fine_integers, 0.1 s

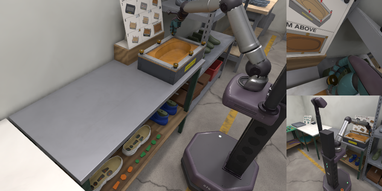R 682 -233 954, 0 0 -100, 71 -70 0, 19, tips 12 29 124, 25 61 125, 6 64 125, -10 40 59, -21 40 54. Base. Camera 57 1066 1509, 42 -64 -64, -81 -59 7
68208,-23263,95361,-28940,-12101,-19,1896,1235,2863,12374,2534,6117,12514,599,6401,12499,-950,4029,5944,-2111,3958,5399,0,0,0

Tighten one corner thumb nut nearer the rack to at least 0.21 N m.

68329,-23167,95377,-30382,-8108,51,396,2037,6588,10694,2083,4190,11726,552,4438,11508,-953,4131,5730,-2111,4059,5199,15,-6,-3
